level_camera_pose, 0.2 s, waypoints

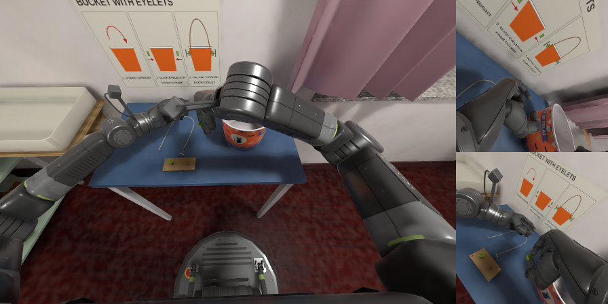R -68 326 297, -22 98 5, -39 -13 91, 3, tips 17 34 107, 18 57 108, 6 45 63, -10 43 56, -22 42 51. L -119 356 406, 99 4 16, 17 -31 -94, 15, tips 17 -26 106, 17 -68 108, 6 -43 74, -10 -40 67, -22 -39 60. Base. Head -2 47. Camera 490, 1 84 54, 100 -1 0
R483581324478598505461487591003t500500500i500500500m500500500r500500500l500500500 L470589352599504516517469406015t500500500i500500500m500500500r500500500l500500500 B500500500 E500500

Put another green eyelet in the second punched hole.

R494573328470595500470490595000t501509495i502490495m500499500 L469589351599505515516470406015i499500500m500500499 E500499
